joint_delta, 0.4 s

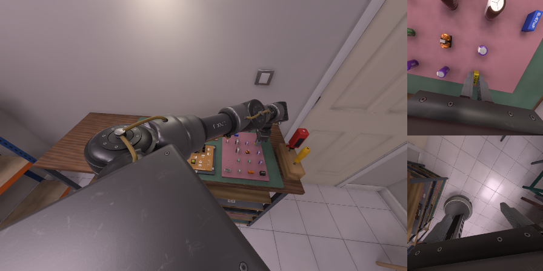R joints -25 136 24 109 -66 35 137, 451 -444 385, 0 0 -100, 0 -100 0, 110. L joints 80 6 -137 20 -58 39 77, 684 315 37, 0 0 -100, 67 74 0, 10. Torso joints 837. Base. Head 54 47. Camera 97 65 684, 40 56 -73, 81 -59 0

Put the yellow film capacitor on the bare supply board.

R498498501504502495504500 L555638751734377246466490 T503 B500500500 E499500
